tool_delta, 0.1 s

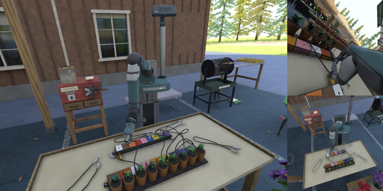R -125 618 721, -10 93 -36, -27 -37 -89, 3, tips 18 34 106, 18 58 108, 7 45 62. Base. Camera 712, -2 37 93, 100 5 0

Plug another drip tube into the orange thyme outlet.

R498493491495520527497t500511494i502490494m500500500 B500500500
